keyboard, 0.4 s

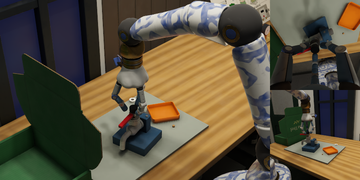R -12 798 1100, 1 100 0, 100 -1 2, 34, tips 0 -25 146, 22 12 146, -22 13 147. Base. Camera 957, -1 56 83, 100 1 0

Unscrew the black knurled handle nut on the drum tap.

> e28 x12 thumb 0 6 1 index -4 -3 1 middle 7 -4 1
